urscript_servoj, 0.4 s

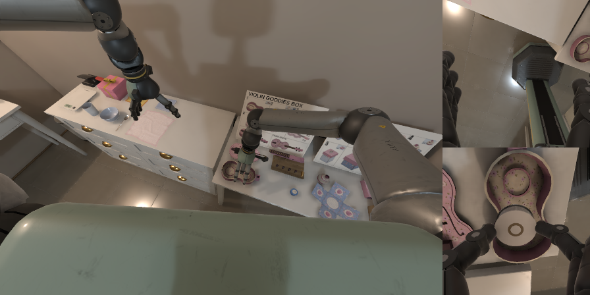R joints 72 24 -103 94 -72 -11 -8, 437 -92 89, -11 2 -99, -97 23 11, 42, tips 0 -31 145, 23 89 140, 0 29 146, -23 89 140. L joints 130 44 -126 113 -74 23 -117, 494 264 393, 0 0 -100, 0 -100 0, 126, tips 0 76 145, 23 -74 147, 0 -74 147, -23 -74 147. Torso joints 867. Base. Camera 124 5 797, 51 3 -86, 6 -100 0
servoj([1.2575, 0.4222, -1.7899, 1.6351, -1.2603, -0.1983, -0.1365]) # right
rq_move(169) # right
set_thumb([0.000, -0.031, 0.145]) # right
set_index([0.023, 0.089, 0.140]) # right
set_middle([0.000, 0.029, 0.146]) # right
set_ring([-0.023, 0.089, 0.140]) # right
servoj([2.2728, 0.7738, -2.2004, 1.9648, -1.2886, 0.4025, -2.0492]) # left
rq_move(0) # left
set_thumb([0.000, 0.076, 0.145]) # left
set_index([0.023, -0.074, 0.147]) # left
set_middle([0.000, -0.074, 0.147]) # left
set_ring([-0.023, -0.074, 0.147]) # left
set_torso([0.867])
set_base([0.000, 0.000, 0.0000])

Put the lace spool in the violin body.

servoj([1.2250, 0.2564, -1.7783, 1.5061, -1.2589, -0.2060, -0.0871]) # right
rq_move(199) # right
set_thumb([0.000, -0.022, 0.143]) # right
set_middle([0.000, 0.016, 0.143]) # right
set_base([0.000, 0.000, -0.0001])
